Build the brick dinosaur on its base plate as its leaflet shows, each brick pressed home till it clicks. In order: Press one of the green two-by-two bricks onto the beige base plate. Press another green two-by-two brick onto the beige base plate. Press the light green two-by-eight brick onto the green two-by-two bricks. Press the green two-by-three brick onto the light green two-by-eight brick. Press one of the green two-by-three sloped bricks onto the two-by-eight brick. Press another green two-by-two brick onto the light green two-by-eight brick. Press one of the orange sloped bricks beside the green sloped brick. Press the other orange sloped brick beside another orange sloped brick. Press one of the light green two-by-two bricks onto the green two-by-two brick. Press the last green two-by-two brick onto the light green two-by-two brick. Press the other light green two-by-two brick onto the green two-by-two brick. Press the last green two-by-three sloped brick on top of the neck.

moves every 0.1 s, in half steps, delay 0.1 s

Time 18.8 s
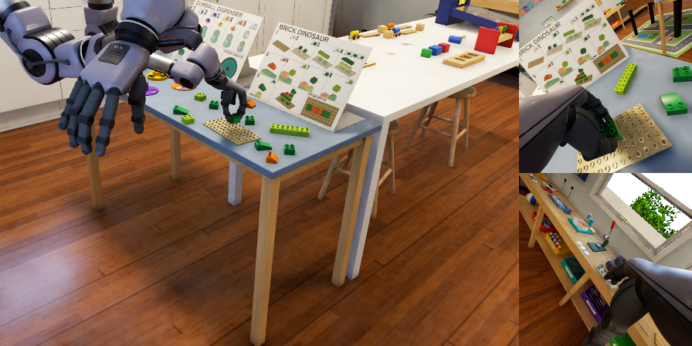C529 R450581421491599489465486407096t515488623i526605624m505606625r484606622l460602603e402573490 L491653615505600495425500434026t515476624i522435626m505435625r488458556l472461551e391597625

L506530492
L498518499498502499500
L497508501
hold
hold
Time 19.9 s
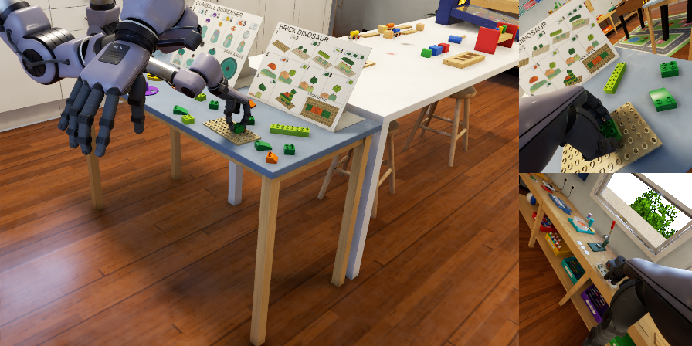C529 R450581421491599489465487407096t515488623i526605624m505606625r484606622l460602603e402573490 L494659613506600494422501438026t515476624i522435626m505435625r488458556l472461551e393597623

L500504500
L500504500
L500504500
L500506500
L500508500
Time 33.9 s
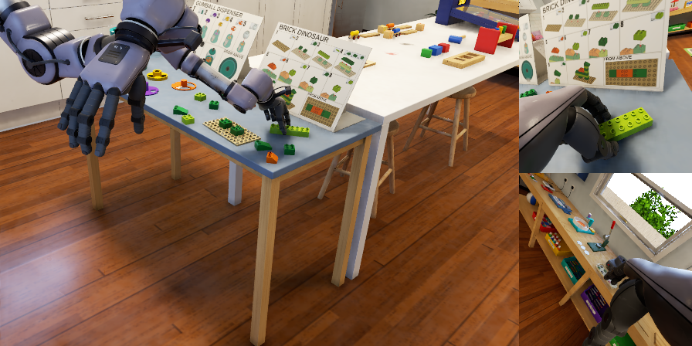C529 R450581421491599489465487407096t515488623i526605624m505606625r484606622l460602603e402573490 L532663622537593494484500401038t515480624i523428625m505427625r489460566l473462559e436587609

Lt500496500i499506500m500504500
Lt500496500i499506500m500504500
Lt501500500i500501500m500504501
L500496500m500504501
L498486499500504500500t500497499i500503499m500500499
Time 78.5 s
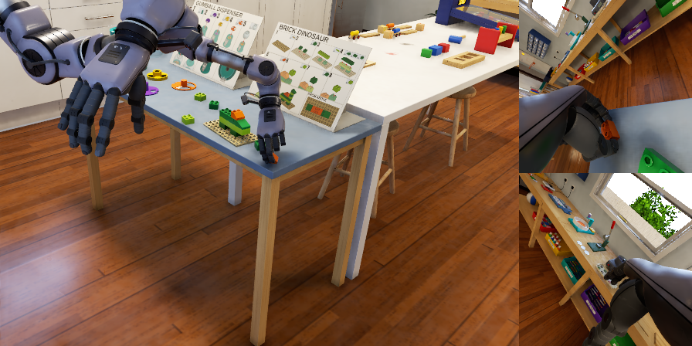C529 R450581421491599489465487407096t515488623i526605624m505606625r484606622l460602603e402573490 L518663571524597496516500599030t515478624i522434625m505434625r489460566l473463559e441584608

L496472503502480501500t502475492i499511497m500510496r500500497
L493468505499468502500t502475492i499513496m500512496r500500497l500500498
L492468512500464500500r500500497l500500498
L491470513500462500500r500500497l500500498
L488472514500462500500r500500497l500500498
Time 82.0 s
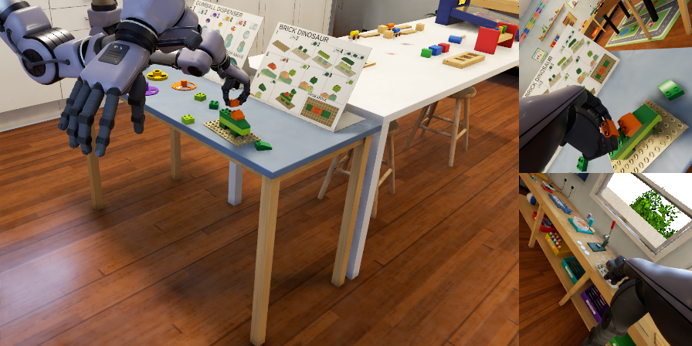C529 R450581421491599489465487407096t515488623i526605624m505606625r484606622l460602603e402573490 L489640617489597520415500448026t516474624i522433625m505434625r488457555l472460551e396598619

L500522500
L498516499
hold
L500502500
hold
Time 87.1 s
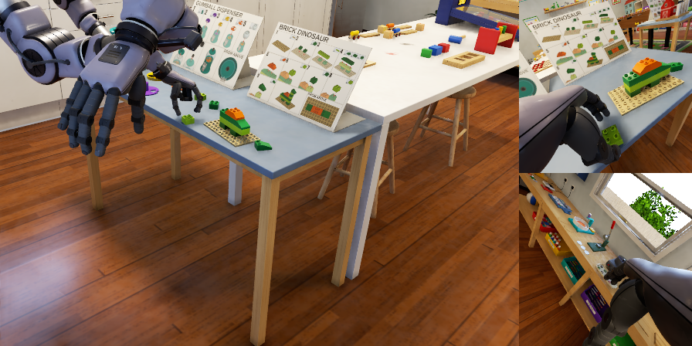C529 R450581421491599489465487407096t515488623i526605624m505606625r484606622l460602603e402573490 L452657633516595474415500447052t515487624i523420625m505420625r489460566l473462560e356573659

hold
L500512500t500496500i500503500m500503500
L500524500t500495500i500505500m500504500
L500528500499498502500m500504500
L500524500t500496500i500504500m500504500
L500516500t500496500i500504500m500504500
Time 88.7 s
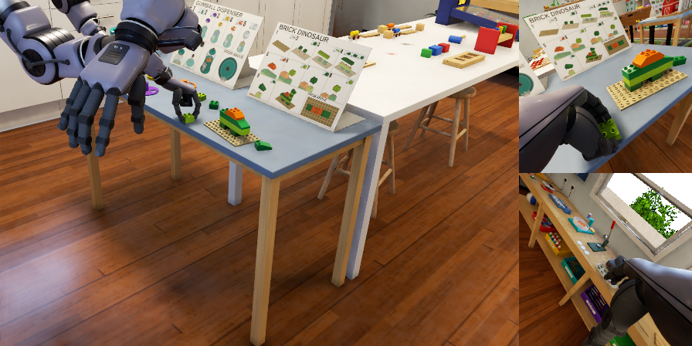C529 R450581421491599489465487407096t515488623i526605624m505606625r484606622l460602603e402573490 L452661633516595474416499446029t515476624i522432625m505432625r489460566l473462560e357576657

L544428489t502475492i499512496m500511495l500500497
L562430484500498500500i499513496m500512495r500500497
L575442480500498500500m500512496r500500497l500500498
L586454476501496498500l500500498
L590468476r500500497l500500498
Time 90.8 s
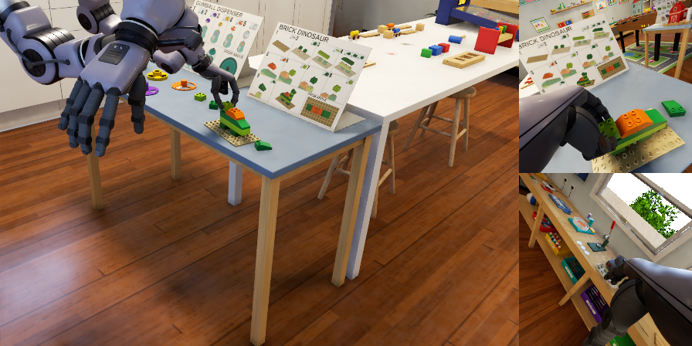C529 R450581421491599489465487407096t515488623i526605624m505606625r484606622l460602603e402573490 L484646624519595476419501441026t516474624i522433625m505433625r488457556l472460551e379588649

L500506500
L500504500
L500508500
L500512500
L498514499
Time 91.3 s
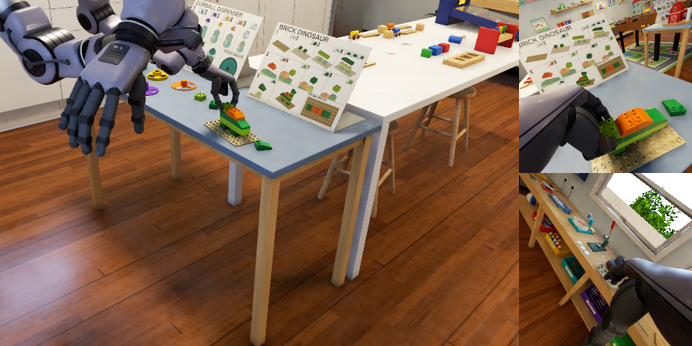C529 R450581421491599489465487407096t515488623i526605624m505606625r484606622l460602603e402573490 L484647624519595476419501441026t516474624i522433625m505433625r488457556l472460550e378588649

L498518499
L498518499
L498518499
L498500499500500500500
Lt502475492
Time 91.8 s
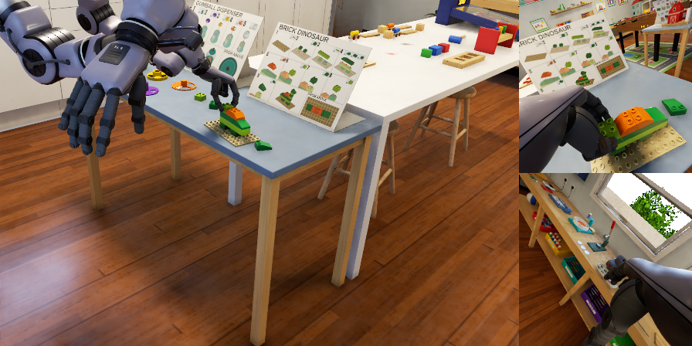C529 R450581421491599489465487407096t515488623i526605624m505606625r484606622l460602603e402573490 L484648624519595476419502442026t516475624i522434624m505434624r488457556l472460550e378588648

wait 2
L501502498
hold
Lt501487497i500506499m500505498
L500500500t501500500i500501500m500501500
Lt500501500i500499500m500499500
hold
Lt500500499i500499500m500499500
L501498498t500501500i500499500m500499500
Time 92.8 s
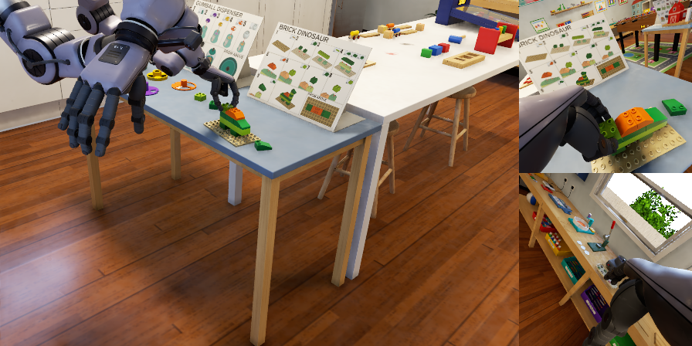C529 R450581421491599489465487407096t515488623i526605624m505606625r484606622l460602603e402573490 L484647624519595476419502442030t516477624i522432625m505432625r488457556l472460550e378588649

L501488498t500504500i500495500m500495500
L500470500t500509500i501491500m500491500r500502505l500501504
L494462517500492500500t499509500i501490500m500489500r500503506
L486464545500478500500r500502508l500501504
L480478566498466499500r500501506l500501504
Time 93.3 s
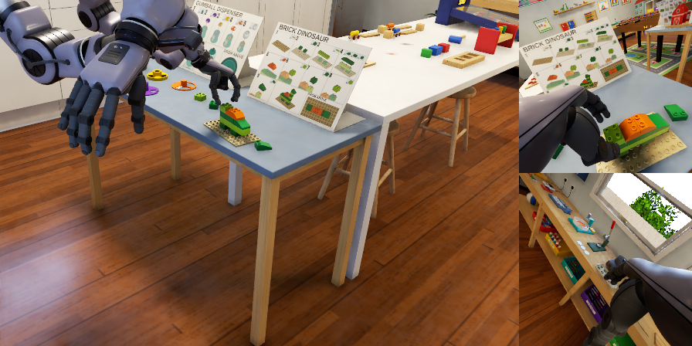C529 R450581421491599489465487407096t515488623i526605624m505606625r484606622l460602603e402573490 L483641626520595477422502438049t515485624i523422625m505422625r489460560l472461554e378587652

L477494578498462499500l500501504
L474506579498462499500r500500502l500501504
L475512577500462500500
L477518578500462500500l500501501
L477522578500462500500
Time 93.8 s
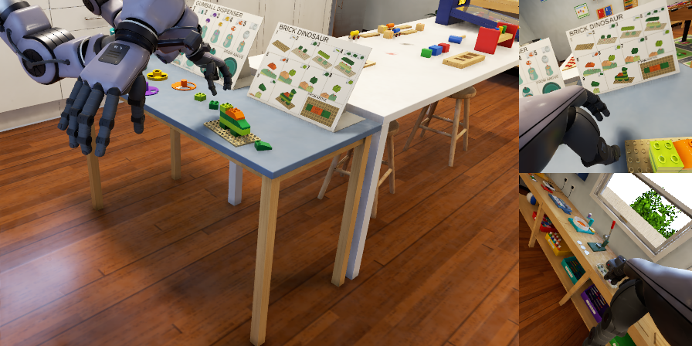C529 R450581421491599489465487407096t515488623i526605624m505606625r484606622l460602603e402573490 L477641646528595484447501415052t515487624i523420625m505420625r489460566l473462559e378577666

L475528577498462499500
L476536571498462499500
L480544562500464500500
L486548545500468500500
L490544529500474500500
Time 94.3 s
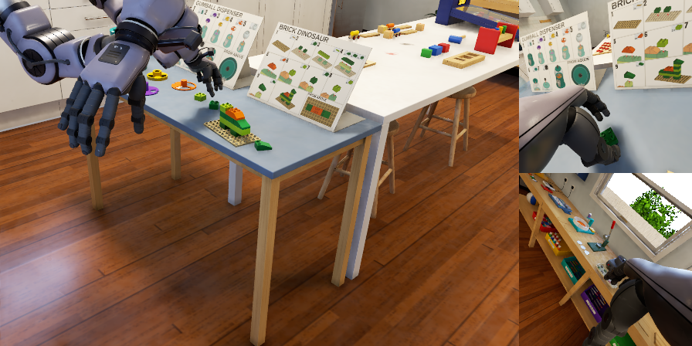C529 R450581421491599489465487407096t515488623i526605624m505606625r484606622l460602603e402573490 L471650665532594493479500402052t515487624i523420625m505419625r489460566l473463559e379573671

L494534513500484500500
L498520504500492500500
hold
hold
L500500500
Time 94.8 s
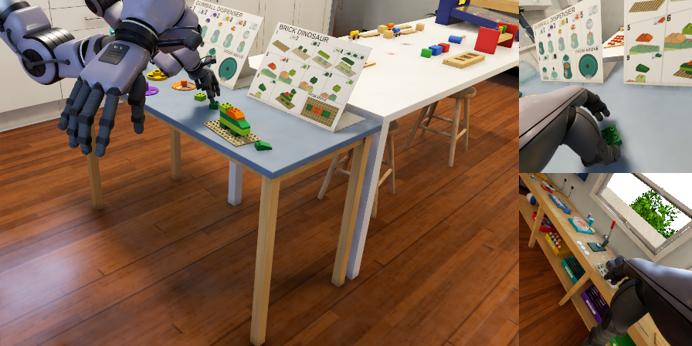C529 R450581421491599489465487407096t515488623i526605624m505606625r484606622l460602603e402573490 L471657668533594496489499401052t515487624i523420625m505419625r489460566l473463559e380578665

hold
L500506500t500496500i500503500m500503500
L499516502t500495500i500505500m500504500
L499524502503500499500m500504500
L500526500t500496500i500504500m500504500
L499522497500500500500i500504500m500504500
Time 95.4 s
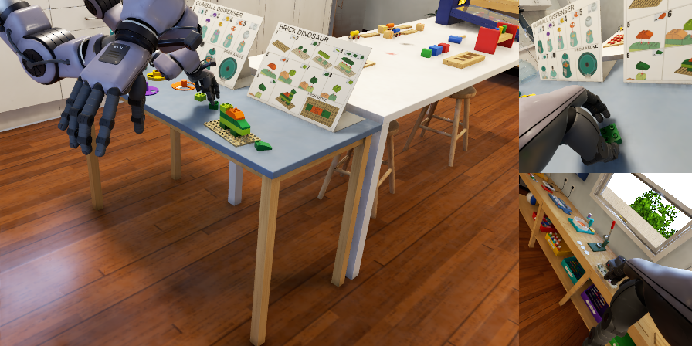C529 R450581421491599489465487407096t515488623i526605624m505606625r484606622l460602603e402573490 L470659669533594496489500401045t515483624i523424625m505423625r489460566l473463559e380580663

L500516500t500497500i500504500m500504500
Lt500497500i500504500m500504500
L500502500i500504500m500504500
Lt500497500i500504500m500504500
Lt500497500i500504500m500504500
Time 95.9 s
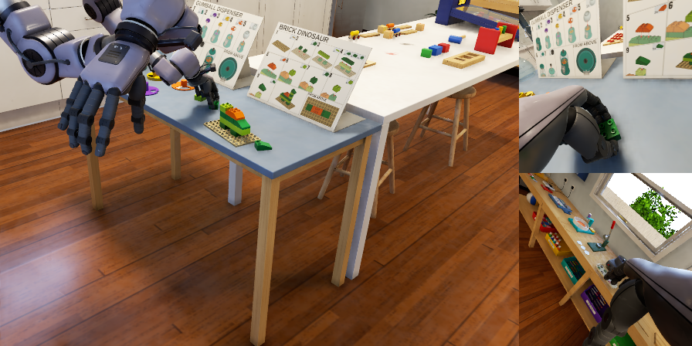C529 R450581421491599489465487407096t515488623i526605624m505606625r484606622l460602603e402573490 L470663668533594497489500401035t515479624i523430625m505429625r489460566l473463559e380581661

Lt500497500i500504500m500504500
Lt500500501i500501500m500504500
L500490500500502500500t500501500i500499500m500504500
L501476498500506500500t501491498i500503499m500502499
L502456492500514500500t502480495i499508498m500506497r500500497l500500498
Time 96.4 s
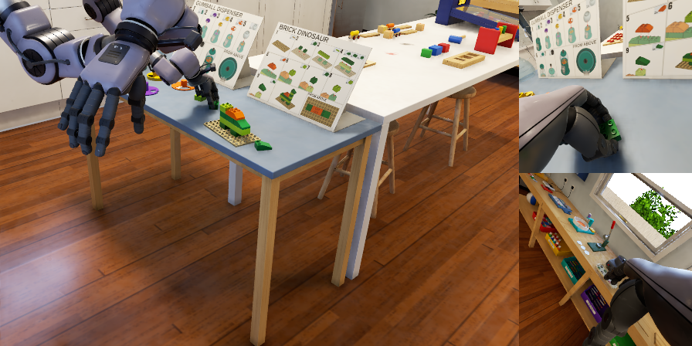C529 R450581421491599489465487407096t515488623i526605624m505606625r484606622l460602603e402573490 L471662668533594496489500401030t515479625i522433625m505434625r489460566l473463559e380581661

L506436479500526500500t502473492i499512497m500509496
L513430462500534500500t502476493i499512497m500511496r500500497l500500497
L518434446500538500500i499514496m500512496r500500497
L522446435500538500500l500500498
L525454428500538500500t503476493r500500497l500500498
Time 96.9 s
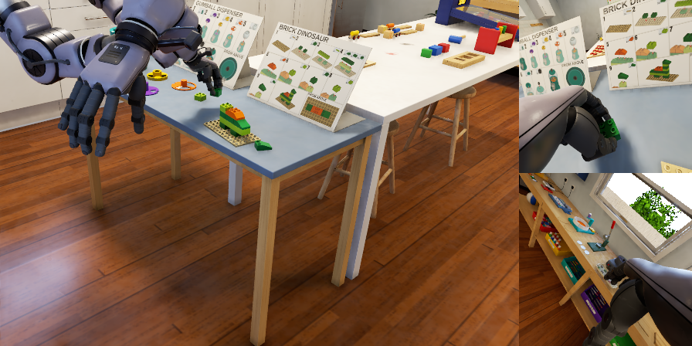C529 R450581421491599489465487407096t515488623i526605624m505606625r484606622l460602603e402573490 L473647660531594489465500406026t515475624i522434625m505434625r489460562l473463556e378572671

L525460423500538500500
L527466420500538500500r500499497l500499498
L525476419498538499500
L527482415499536497500r500499498l500499498
L526490421499534497500
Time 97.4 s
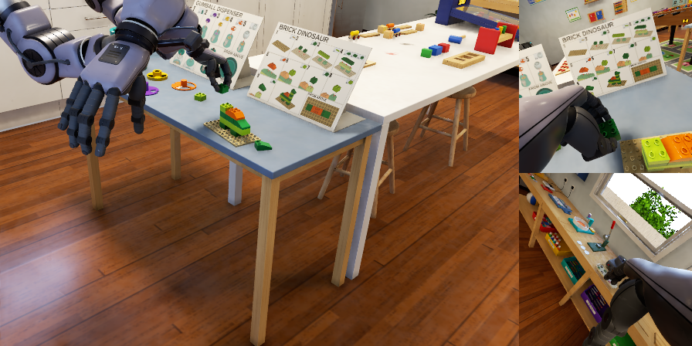C529 R450581421491599489465487407096t515488623i526605624m505606625r484606622l460602603e402573490 L479637639526594479435501424026t515475624i522434625m505434625r488459558l473462553e378576667

L524502429500532500500r500499499l500499498
L515514452500524500500
L507522477500512500500
L500520496
L499512502
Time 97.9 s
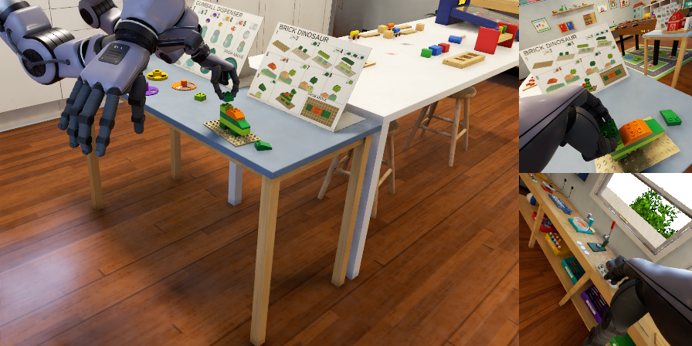C529 R450581421491599489465486407096t515488623i526605624m505606625r484606622l460602603e402573490 L484638624521594474419502441026t515475624i522434625m505434625r488458557l472461551e379585655

L500504500498500499500
hold
hold
hold
L500502500499500497500
L500504500496500496500
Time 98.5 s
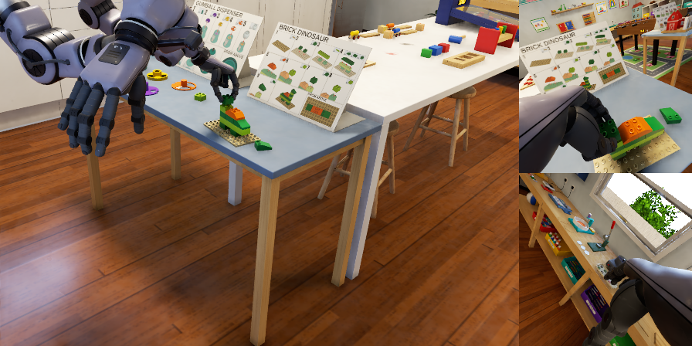C529 R450581421491599489465487407096t515488623i526605624m505606625r484606622l460602603e402573490 L484640624521594473419501442026t515475624i522434625m505434625r488458556l472461551e378585654

L500506500
hold
L500504500
L500504500
L500506500
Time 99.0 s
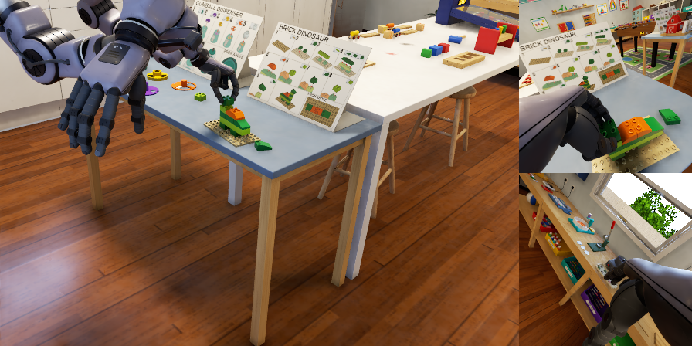C529 R450581421491599489465487407096t515488623i526605624m505606625r484606622l460602603e402573490 L484641624523593471419502442026t515475624i522434625m505434625r488458556l472461551e378585654

L500506500
L500508500
L500512500
L498516499
L498518499
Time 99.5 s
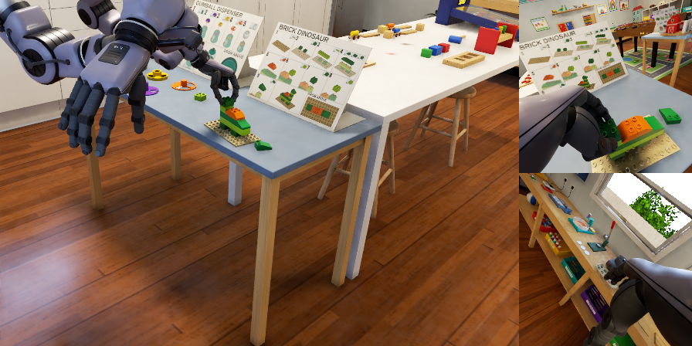C529 R450581421491599489465487407096t515488623i526605624m505606625r484606622l460602603e402573490 L484642624523593471419502442026t515475624i522434625m505435625r488458556l472461551e378585654

L498516499
L498518499
L498500499500500500500
hold
hold
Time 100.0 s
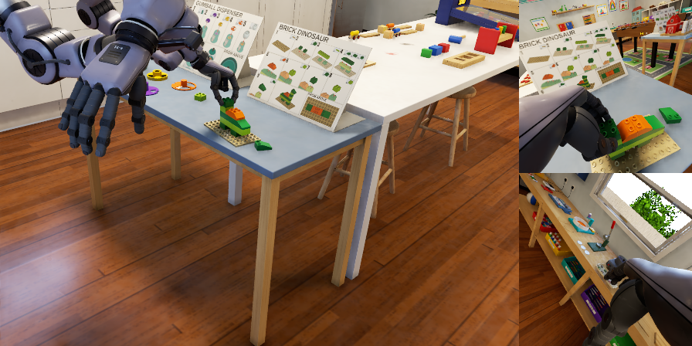C529 R450581421491599489465487407096t515488623i526605624m505606625r484606622l460602603e402573490 L484642624523593471419502442026t515475624i522434625m505435625r488458556l472461551e377585654

L501502498
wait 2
Lt502477493i499512497r500499499l500499500
Lt501489497i500506498m500505498
L500500500t500501500i500500499m500501500r500501500l500501500
Li500499500m500499500r500501501l500501500
hold
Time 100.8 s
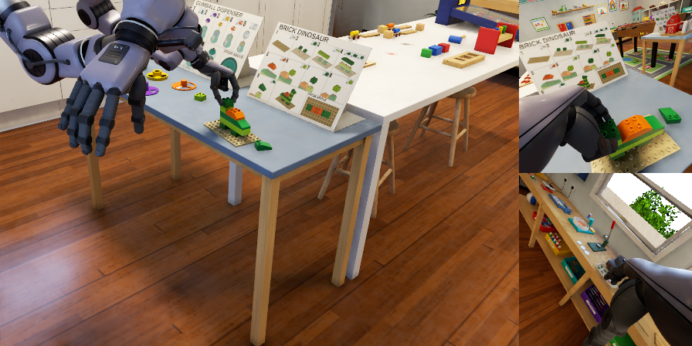C529 R450581421491599489465487407096t515488623i526605624m505606625r484606622l460602603e402573490 L484642624523593471419502442029t515477624i522434625m505434625r488458556l472461551e377585654

Lt500500499i500499500m500499500
L501494498t500501500i500499500m500498500
L500480500t500505500i501494500m500494500r500500501l500500501
L497466505502500501500t500508500i501491500m500490500r500501505l500501504
L486464533510494507500t500509500i501489500m500489500r500501505l500502505
L472468564515488514500t500505500r500501506l500502505
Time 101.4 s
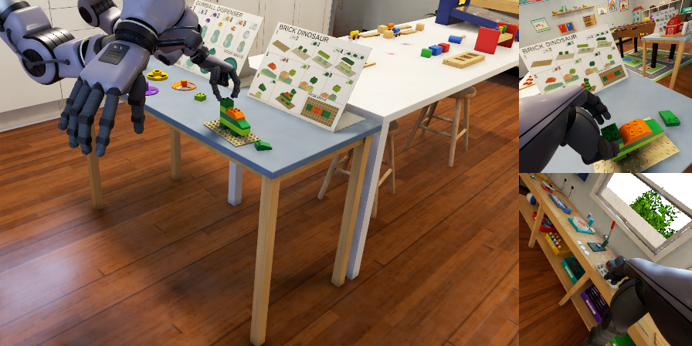C529 R450581421491599489465487407096t515488623i526605624m505606625r484606622l460602603e402573490 L483637625523593473419502441043t515483624i523426625m505425625r488459560l473462553e378584656

L465482583521486517500r500501505l500500504
L463496591521486520500l500500503
L461508590521484520500
L463512591521484520500r500500501l500500501
L462518593521484522500
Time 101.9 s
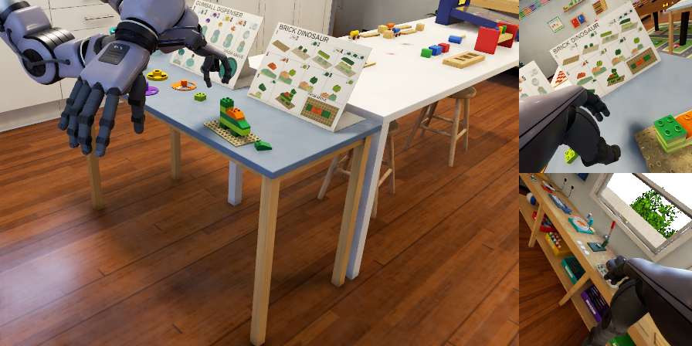C529 R450581421491599489465487407096t515488623i526605624m505606625r484606622l460602603e402573490 L473635648509599492427502431052t515487624i523420625m505420625r489460565l473463559e382569675

L463522591518484522500
L464526589518486522500
L465532588518486522500
L467540584518484522500
L468548580518484522500
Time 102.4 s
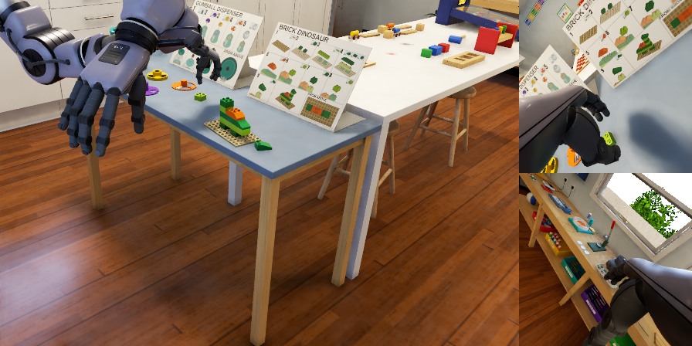C529 R450581421491599489465487407096t515488623i526605624m505606625r484606622l460602603e402573490 L463642673489599509438500422052t515487624i523420625m505420625r489460566l473462559e388556685

L475554563516486522500
L481558546513488518500
L489546521508494511500
L496534509505496507500
L499516502
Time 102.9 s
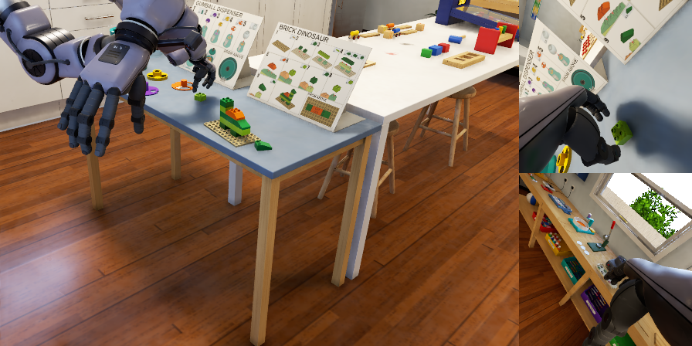C529 R450581421491599489465487407096t515488623i526605624m505606625r484606622l460602603e402573490 L457655686473595517446500416052t515487624i523420625m505420625r489460566l473462559e387568676

L501506498
hold
hold
L500510500t500498500i500501500m500501500
L500520500500502500500t500495500i500505500m500505500
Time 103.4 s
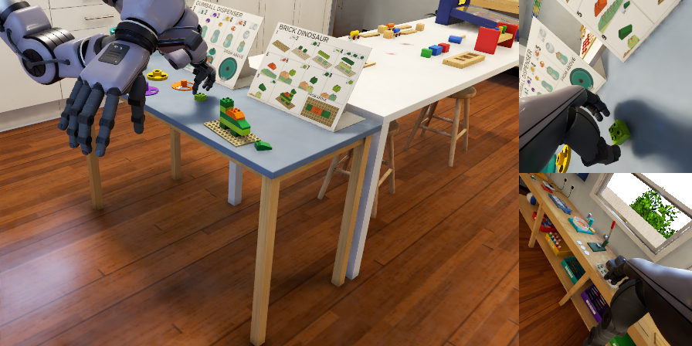C529 R450581421491599489465487407096t515488623i526605624m505606625r484606622l460602603e402573490 L457657686472594518446500416052t515487624i523420625m505420625r489460566l473462559e387571674

L501524498
L501524498t500495500i500505500m500505500
L500518500t500496500i500504500m500505500
L500512500i500504500m500505500
Lt500497500i500504500m500505500
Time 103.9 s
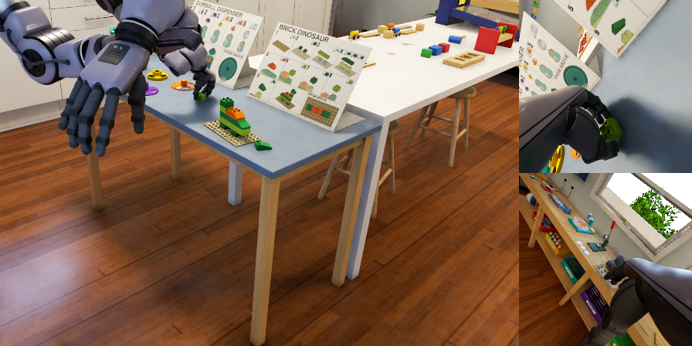C529 R450581421491599489465487407096t515488623i526605624m505606625r484606622l460602603e402573490 L457663686472594518446500416039t515480624i523427625m505427625r489460566l473462559e387575669

Lt500497500i500504500m500505500
Lt500496500i500504500m500505500
Li500504500m500505500
L500498500t500496500i500504500m500502500
L500494500t500501500i500504500m500499500
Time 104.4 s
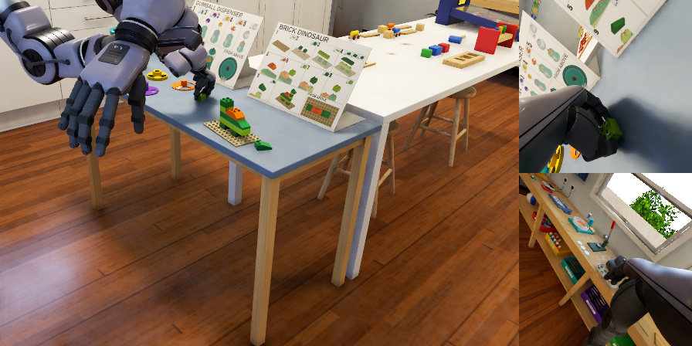C529 R450581421491599489465487407096t515488623i526605624m505606625r484606622l460602603e402573490 L457663686472594518446500416030t515477624i522432625m505433626r489460566l473462559e387576669

L500480500500502500500t500499500i500499500m500501500
L503464495498504499500t501489498i500504499m500506498r500500499l500500499
L511440479498508499500t502478494i499508497m500511496r500500497l500500497
L519422458500512500500t502474492i499512497m500513495
L528422436500514500500r500500497
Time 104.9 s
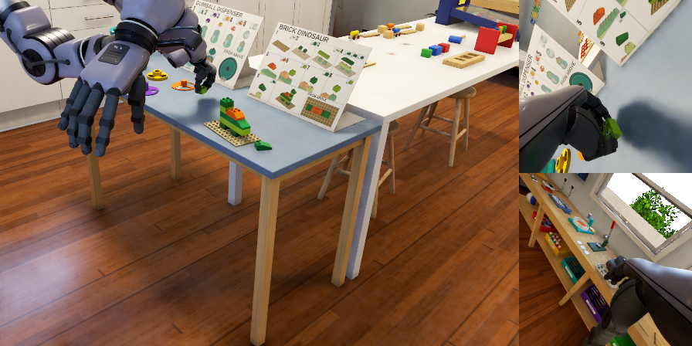C529 R450581421491599489465487407096t515488623i526605624m505606625r484606622l460602603e402573490 L459653683473594519442500419027t515475624i522433625m505434625r489460564l473462557e387570675

L533434420499514502500i499513497m500514495r500500497l500500498
L538446412499514502500i499513496l500500498
L539454410500514500500r500500497l500500498
L541460404500516500500r500499497l500499498
L541466404500514500500
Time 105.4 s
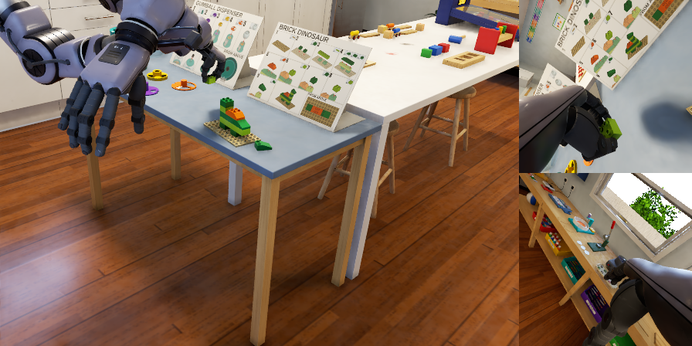C529 R450581421491599489465487407096t515488623i526605624m505606625r484606622l460602603e402573490 L468637662476595523432500427026t515475624i522434625m505435625r489460560l473462554e389575670

L542472403500514500500t502475492r500499497l500499498
L542476403500514500500
L541482400500516500500
L541490402500514500500t503475492r500499499l500499499
L538502412500512500500
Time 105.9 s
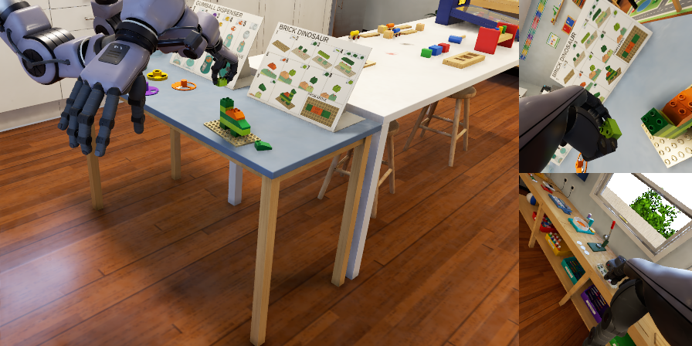C529 R450581421491599489465486407096t515488623i526605624m505606625r484606622l460602603e402573490 L479630635480595526422500437026t515475624i522434625m505435625r488459556l473461552e393593640

L532512427500512500500
L519520458
L505522487
L500516500
L499510502
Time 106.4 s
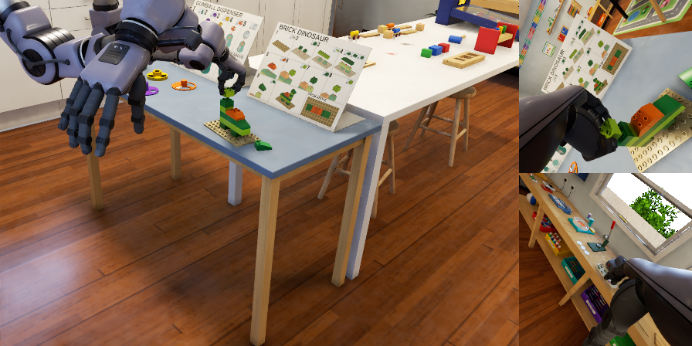C529 R450581421491599489465487407096t515488623i526605624m505606625r484606622l460602603e402573490 L485634623481594527418500442026t515475624i522434625m505435625r488458556l472460551e397598621

hold
hold
hold
L500500500500502500500
L501502498504506502500
L501504498
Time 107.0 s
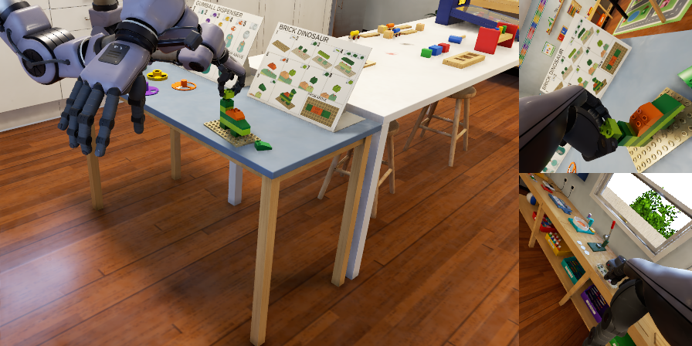C529 R450581421491599489465487407096t515488623i526605624m505606625r484606622l460602603e402573490 L485635623481594527418500443026t515475624i522434625m505435625r488458556l472460551e396598621

L501506498502502501500
L500506500
hold
L500504500
L500506500
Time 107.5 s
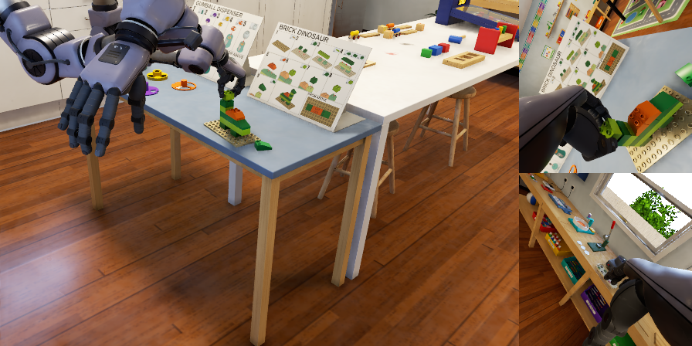C529 R450581421491599489465487407096t515488623i526605624m505606625r484606622l460602603e402573490 L485636623481594529417501445026t515475624i522434625m505435625r488458556l472460551e396598620

L500508500
L498508499
L498512499
L497518501
L497518501
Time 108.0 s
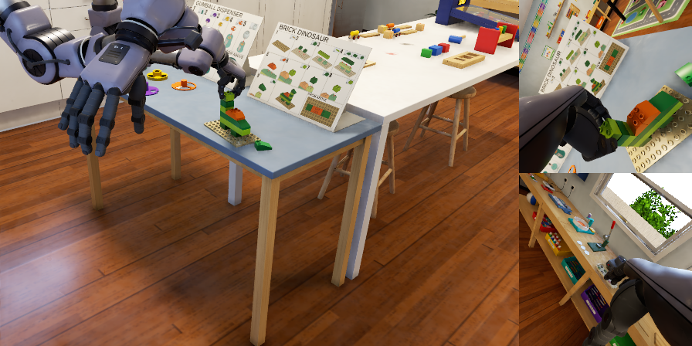C529 R450581421491599489465487407096t515488623i526605624m505606625r484606622l460602603e402573490 L485637623481594529417501445026t515476624i522435625m505435625r488458556l472460551e396598620

L497516501
hold
L498500499500500500500
hold
hold
